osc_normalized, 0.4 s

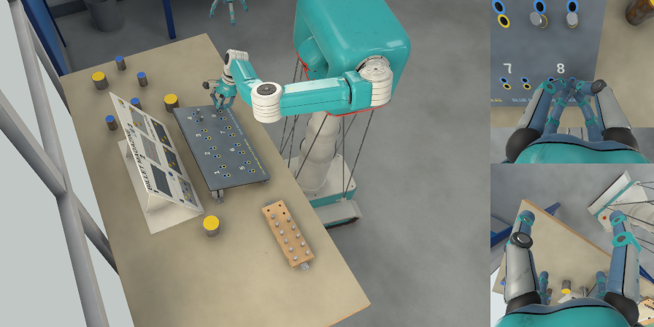R 322 -399 215, 0 0 -100, 0 100 0, 126, tips 0 -73 123, 72 0 123, 0 72 123, -72 0 123. L 451 -30 92, 34 6 -94, 77 -58 25, 6, tips 0 10 122, 9 0 123, 0 -10 122, -10 0 123. Base. Camera 625 998 1303, -14 -52 -84, -97 26 0

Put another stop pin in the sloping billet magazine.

[0.000, 0.000, 0.000, 0.000, 0.000, 0.000, -1.00, 0.000, 0.000, 0.000, 0.000, 0.000, 0.000, 0.000, 0.000, 0.000, 0.000, 0.000, 0.000, 0.009, 0.003, -0.026, 0.000, 0.000, 0.000, 1.00, -0.003, -0.007, -0.006, 0.000, 0.000, 0.000, 0.000, 0.000, 0.000, 0.000, 0.000, 0.000, 0.000, 0.000, 0.000]
